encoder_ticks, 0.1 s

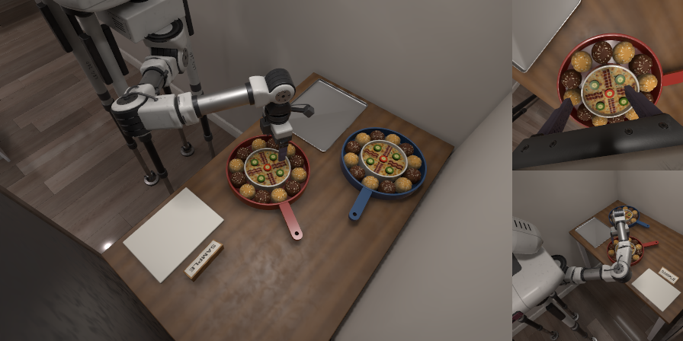R joints 56 103 -78 106 -74 97 -7, 709 -4 114, 1 0 -100, 87 -50 1, 95. Torso joints 574. Camera 1032 -456 830, -36 40 -84, 75 66 0
2681,3224,1156,3259,1201,3150,1970,95,574

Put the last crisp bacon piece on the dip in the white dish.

2748,3233,1201,3357,1241,3157,2012,110,574
